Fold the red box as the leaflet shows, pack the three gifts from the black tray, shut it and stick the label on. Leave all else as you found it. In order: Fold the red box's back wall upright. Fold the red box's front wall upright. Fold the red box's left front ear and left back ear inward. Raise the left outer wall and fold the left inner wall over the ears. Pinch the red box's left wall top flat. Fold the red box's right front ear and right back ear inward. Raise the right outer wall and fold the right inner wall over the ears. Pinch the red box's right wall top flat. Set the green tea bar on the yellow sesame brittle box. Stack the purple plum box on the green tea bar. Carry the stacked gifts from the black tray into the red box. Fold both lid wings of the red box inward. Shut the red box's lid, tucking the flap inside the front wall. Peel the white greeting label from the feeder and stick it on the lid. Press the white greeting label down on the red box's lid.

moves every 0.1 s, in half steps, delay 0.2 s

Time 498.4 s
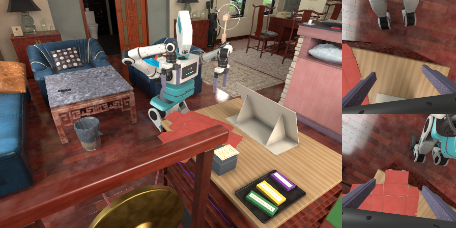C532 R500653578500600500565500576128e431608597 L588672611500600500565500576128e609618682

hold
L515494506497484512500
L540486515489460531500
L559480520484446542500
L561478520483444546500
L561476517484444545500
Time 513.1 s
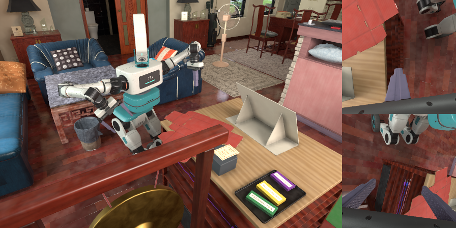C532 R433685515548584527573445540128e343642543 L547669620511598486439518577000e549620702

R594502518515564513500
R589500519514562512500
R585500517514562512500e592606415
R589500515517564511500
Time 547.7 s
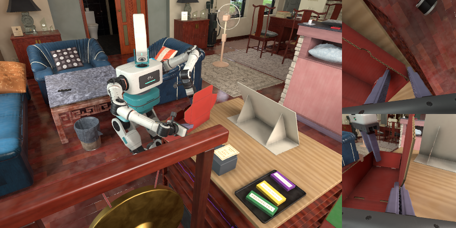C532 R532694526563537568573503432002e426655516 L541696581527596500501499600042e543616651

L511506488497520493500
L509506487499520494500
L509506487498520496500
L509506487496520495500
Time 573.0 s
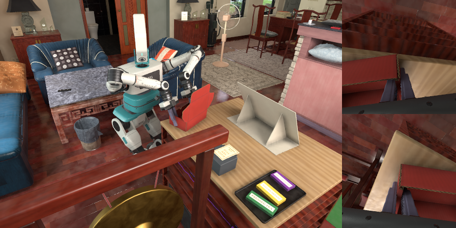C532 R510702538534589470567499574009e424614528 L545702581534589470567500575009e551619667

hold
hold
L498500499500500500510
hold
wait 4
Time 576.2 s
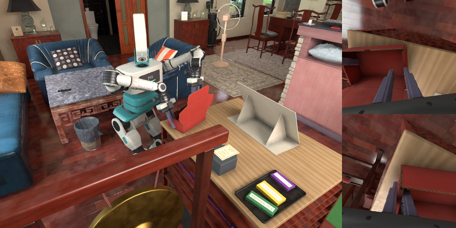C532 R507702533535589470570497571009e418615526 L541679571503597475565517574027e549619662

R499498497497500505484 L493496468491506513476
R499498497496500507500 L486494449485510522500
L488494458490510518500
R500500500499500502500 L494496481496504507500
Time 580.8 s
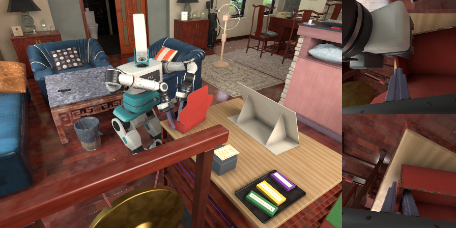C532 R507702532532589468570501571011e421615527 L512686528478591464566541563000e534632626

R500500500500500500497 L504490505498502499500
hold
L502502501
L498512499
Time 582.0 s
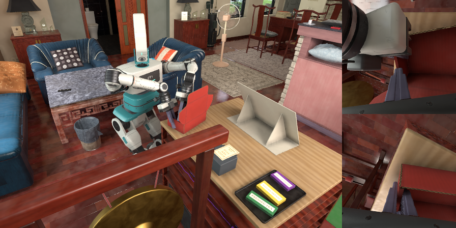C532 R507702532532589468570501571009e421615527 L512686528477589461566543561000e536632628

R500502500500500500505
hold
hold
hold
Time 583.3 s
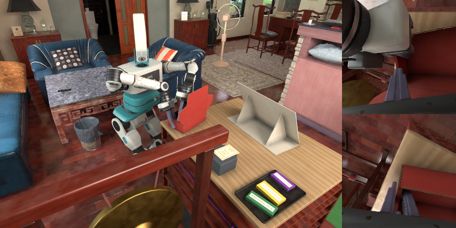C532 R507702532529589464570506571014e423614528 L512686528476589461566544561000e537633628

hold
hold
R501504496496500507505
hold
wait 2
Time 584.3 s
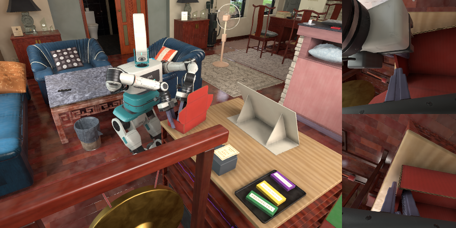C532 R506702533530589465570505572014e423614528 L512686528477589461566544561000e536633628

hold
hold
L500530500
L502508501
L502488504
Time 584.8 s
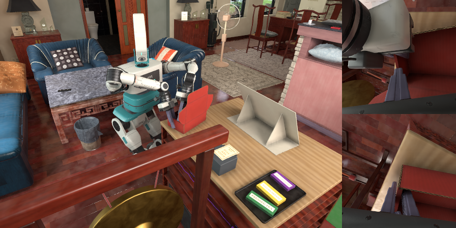C532 R507702532529589465570506572014e423614528 L512686528477589462566543561000e536633628

R500500500501502498516 L505470506
R501500503505502496500 L504472505
R502502504507500493500
R503502502
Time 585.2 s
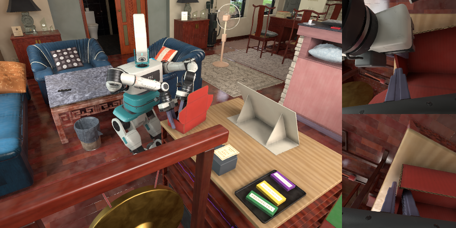C532 R507702532530589465570504571014e422614528 L513682529478591464567541562000e535630628

hold
hold
hold
hold
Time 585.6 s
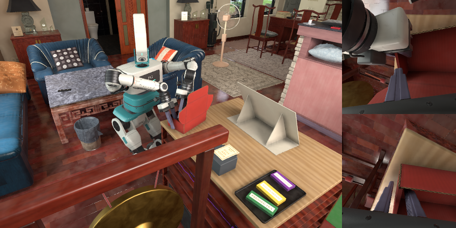C532 R507702533532589468570500571030e421615527 L513682529478591464567541562000e535630628

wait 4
R498500503
hold
hold
hold
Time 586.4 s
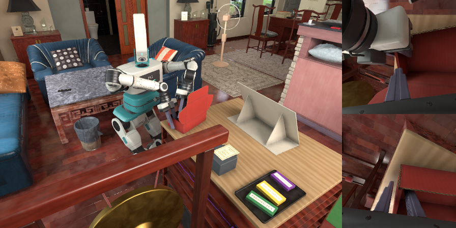C532 R507702533532589468570500571030e421615527 L513682529478591464567541562000e535630628

L511482520504494498540e503478514
L524464543507488497500e510462531
L536462565511480495500e519458547
R498494503 L541472579515472496540e522458556
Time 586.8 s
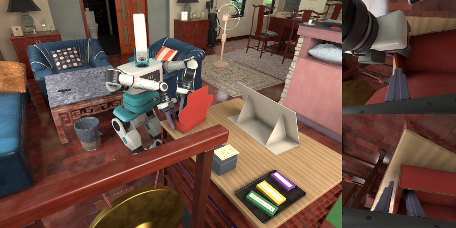C532 R507702533532589468570500571030e421615527 L516678533481592465564538566000e536626631

R489464512 L544478588517462497540
R478432521 L544482595518452498540
R472418527 L539482596519440501520
R466420525502504501520e460466519 L535482598521430505500
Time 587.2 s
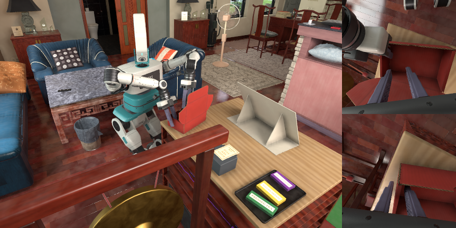C532 R504692536533589468570500571030e417612528 L526672555494596474538527589060e541617645

R443442519513530502500e457470517 L533484597522424507500
R416464513522556503500e453480512 L530484598522420507500
R404474510527566504500e448488508 L529484597520418506500e491466552
R404476510527568504500 L529484597519418508510e492470555
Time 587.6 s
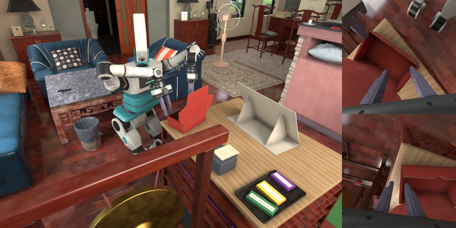C532 R492680540525592469584495554036e407605531 L533669574501599485487514598060e542609659

R404476513525570505500 L536484597512420508500
R404476513527570506500e443520491 L544486595504424508500
R404476513528570505500e438532484 L556488596497430508500
R404476513527570504500e436540483 L562490593488434507500
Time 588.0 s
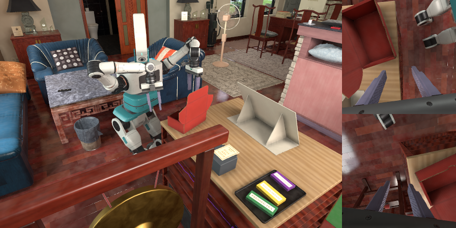C532 R471674543509598480600491504050e394607531 L541665596500600494432505573070e541604675

R408474515525570505500e436542488 L567490594485436504500e515538621
R413476514524564507500 L571490594483436503500e513558615
R447484507517540504500 L574490594483436503500e511572609
L575490597483436503500e506580598
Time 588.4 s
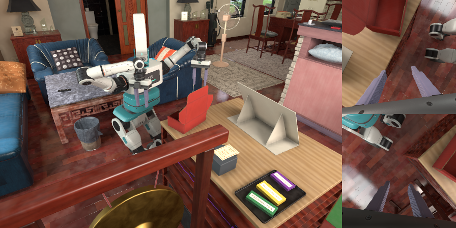C532 R450669546501600498588498453050e378615529 L556663617501598482405507530070e544613702

L577490596482436505500e499580587
L577490596482436502500
L577488596482436502500
L572488590483440503500
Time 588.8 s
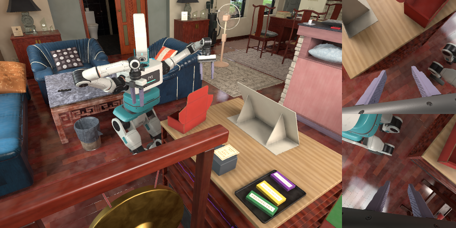C532 R448668546500600500585500448050e377616529 L574661641512594469404503474070e544631722

L546494558492462502500
hold
hold
L501498498
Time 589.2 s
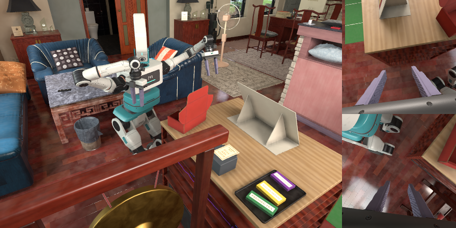C532 R448668546500600500585500448050e377616529 L582660651517593466412499452070e542640729

hold
hold
hold
hold
hold
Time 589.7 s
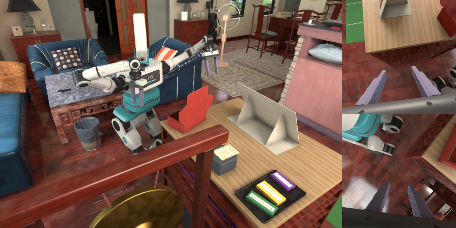C532 R448668546500600500585500448050e377616529 L582659651518593467412500453070e542639729

R500496500 L500496500
R500486500e502488501 L500488500e501492498
R500474500e502474501 L500476500e503478499
R500464500e500462500 L500464500e500464500
R500456500e502456501 L500454500e501456498
R500450500e502456501 L500448500e502454497
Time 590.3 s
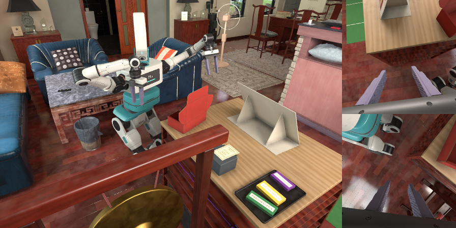C532 R448664546500600500585500448050e377611529 L582655651518593467412500453070e542634729

R500454500e502458501 L500454500e501456498
R500460500e500460500 L500460500e500460500
R499462502e501460498 L500462500e500460500
R499458502e501458498 L500458500e500458500
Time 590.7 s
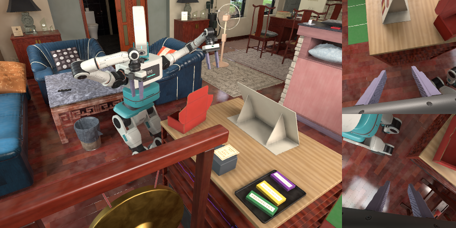C532 R448652546500600500585500448050e377601529 L582643651518593467412500453070e542625728

R500454500e502456501 L500456500e500456500
R501458498e502458501 L500458500e500458500
R500462500e500460500 L500462500e499462502
R500460500e500460500 L500462500e500460500
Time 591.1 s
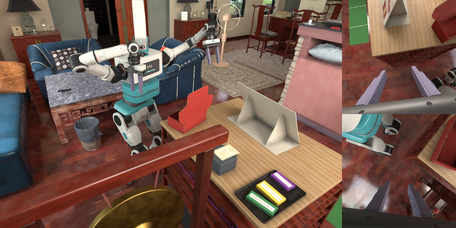C532 R448643546500600500585500448050e377592529 L582635651518593467412500453070e542615728

R500460500e500460500 L500460500e500460500
R500462500e500460500 L500460500e500460500
R500468500e500462500 L500466500e499464502
R500476500e499468497 L500478500e499472504
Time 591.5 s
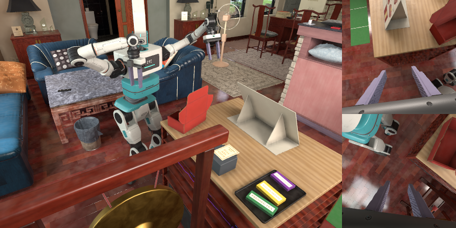C532 R448634546500600500585500448050e377583529 L582626651518593467412500453070e542606728

L500490500
hold
hold
L500498500
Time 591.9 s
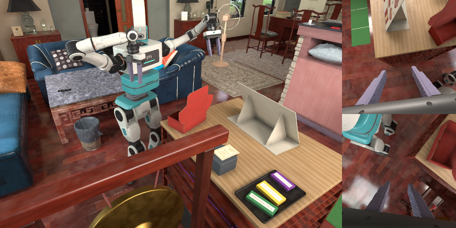C532 R448631546500600500585500448050e377579529 L582622651518593467412500453070e542603729

hold
hold
B500500497
B500500491
B500500484
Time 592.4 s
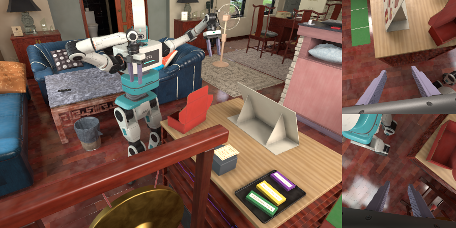C532 R448631546500600500585500448050e377579529 L582622651518593467412500453070e542603728

B500500477
R498500499 B500500471
B500500465
L499500497 B500500459
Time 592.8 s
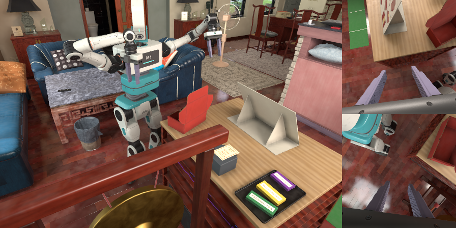C532 R443630546500600500582500443050e369579533 L582622643516593466409500458070e548603721

R500500500500502500500 B500500453
B500500447
R497500501 B500500442
B500500438
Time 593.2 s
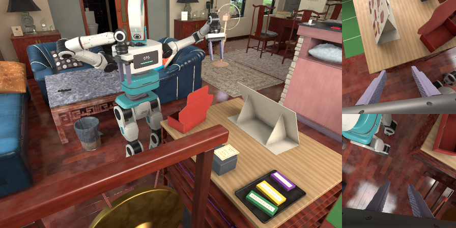C532 R427631545500600500572500430050e354579544 L580622619510593464404500473070e558602703

B500500434
B500500430
B500500426
L498498499 B500500423
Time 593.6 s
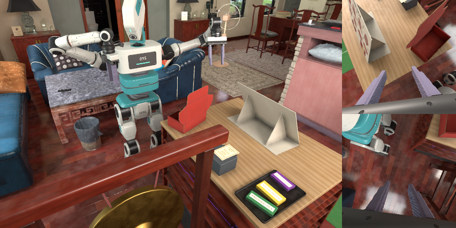C532 R410631548500600500558500419050e335579563 L574622594504593463400500490070e568602677

B500500421
B500500420
B500500419
B500500418
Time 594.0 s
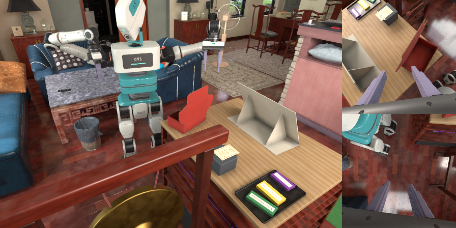C532 R387631557500600500537500407050e318579589 L557622562495593463401500514070e572602643

L500500500 B500500418
B500500419
B500500420
B500500422
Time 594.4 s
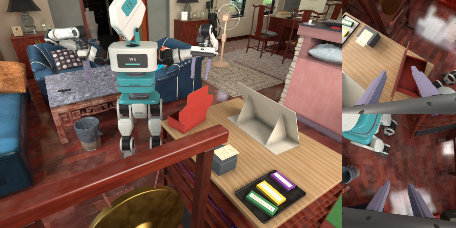C532 R367631572500600500512500401050e308579621 L533622533485593466408500539070e567602608

B500500424
B500500427
B500500430
B500500434
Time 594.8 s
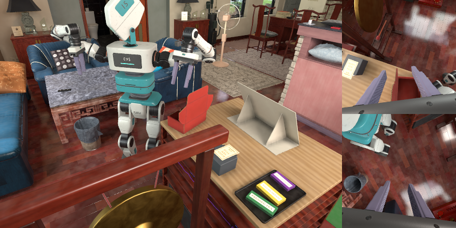C532 R350631592500600500485500401050e306579651 L499622511477593471422500562070e555602578

B500500438
B500500443
B500500448
L503500499 B500500453
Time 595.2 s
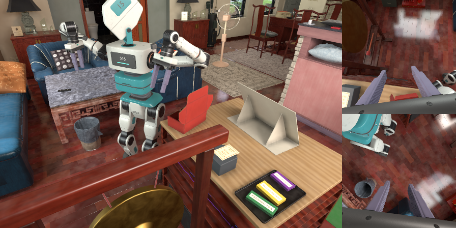C532 R342631610500600500466500406050e310579676 L472622501472593476435500576070e540602556

B500500459
R501500498 B500500465
B500500471
B500500478
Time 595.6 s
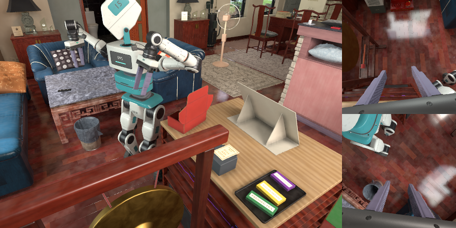C532 R338631622500600500454500411050e315579692 L453622497469593480446500584070e527602543

B500500485
L503500499 B500500492
hold
hold
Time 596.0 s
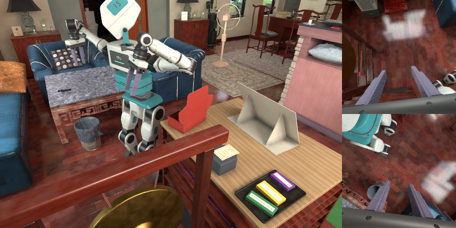C532 R337631627500600500450500414050e318579698 L446622496468593481450500587070e522602538

hold
hold
hold
B503500503
B508500509
